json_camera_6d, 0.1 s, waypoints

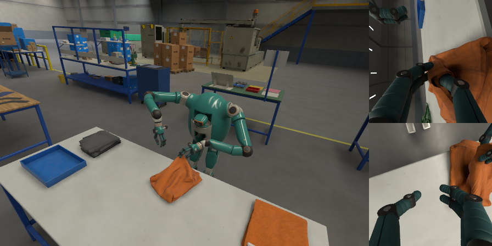R -187 161 1347, 6 96 29, 70 17 -70, 36, tips 0 -27 145, 12 26 146, -12 26 146. L -27 245 1306, -86 41 -32, 19 82 54, 0, tips 0 7 146, 12 -2 147, -12 -3 147. Base. Camera 909, 5 -89 -45
{"right": {"position": [-0.187, 0.161, 1.347], "rotation": [0.713, -0.245, 0.657, 0.698, 0.165, -0.697], "gripper": 0.036, "thumb": [0.000, -0.027, 0.145], "index": [0.012, 0.026, 0.146], "middle": [-0.012, 0.026, 0.146]}, "left": {"position": [-0.027, 0.245, 1.306], "rotation": [-0.482, -0.406, 0.776, 0.186, 0.819, 0.544], "gripper": 0.000, "thumb": [0.000, 0.007, 0.146], "index": [0.012, -0.002, 0.147], "middle": [-0.012, -0.003, 0.147]}, "base": [0.000, 0.000, 0.000]}

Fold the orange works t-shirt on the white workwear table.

{"right": {"position": [-0.187, 0.161, 1.346], "rotation": [0.715, -0.245, 0.655, 0.695, 0.155, -0.702], "gripper": 0.037, "thumb": [0.000, -0.027, 0.145], "index": [0.012, 0.027, 0.146], "middle": [-0.012, 0.026, 0.146]}, "left": {"position": [-0.033, 0.252, 1.321], "rotation": [-0.490, -0.406, 0.771, 0.184, 0.817, 0.547], "gripper": 0.000, "thumb": [0.000, -0.025, 0.125], "index": [0.012, 0.023, 0.132], "middle": [-0.012, 0.022, 0.132]}, "base": [0.000, 0.000, 0.000]}
